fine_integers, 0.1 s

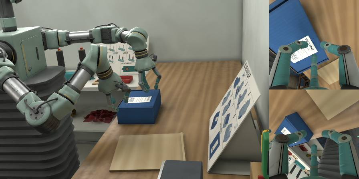R 514 -161 151, 14 40 -91, -92 -29 -27, 45, tips 0 -30 146, 26 16 146, -26 15 146. L 616 74 135, 16 0 -99, 99 0 16, 37, tips 0 26 147, 23 -13 146, -23 -13 147. Base. Camera 790 -1328 583, -17 94 -30, 99 14 -9
51404,-16093,15071,-22256,15563,1574,4450,0,-3014,14626,2611,1556,14643,-2626,1497,14636,61631,7433,13492,21356,21440,1721,3712,0,2642,14663,2299,-1316,14644,-2323,-1331,14656,0,0,0

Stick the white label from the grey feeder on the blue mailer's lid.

51385,-16021,15074,-22263,15573,1573,4483,0,-3017,14623,2630,1572,14646,-2624,1488,14641,59188,12950,14871,21363,21464,1673,3714,0,2606,14684,2331,-1344,14679,-2319,-1378,14730,-5,12,-3
